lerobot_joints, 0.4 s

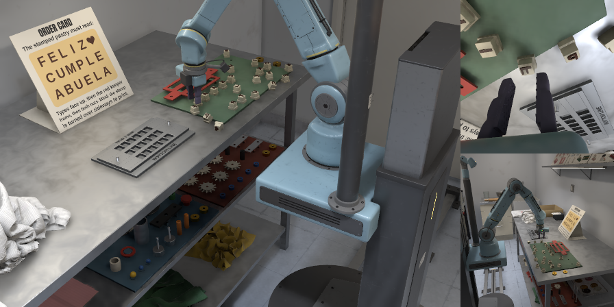R joints 7 28 16 120 -24 39 -61, 485 43 911, -1 0 -100, -93 36 1, 27. Torso joints 503. Base. Camera -457 1304 1739, 46 -70 -55, -84 -54 -1
{"j1.pos": 6.8, "j2.pos": 28.4, "j3.pos": 15.9, "j4.pos": 119.9, "j5.pos": -23.6, "j6.pos": 39.0, "j7.pos": -60.6, "grip.pos": 38, "t1.pos": 502.7, "forward.pos": 0.0, "left.pos": 0.0, "turn_left.pos": 0.0}

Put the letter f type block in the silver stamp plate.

{"j1.pos": 6.9, "j2.pos": 28.5, "j3.pos": 15.8, "j4.pos": 119.7, "j5.pos": -23.6, "j6.pos": 39.1, "j7.pos": -60.7, "grip.pos": 38, "t1.pos": 502.7, "forward.pos": 0.0, "left.pos": -0.3, "turn_left.pos": 0.0}
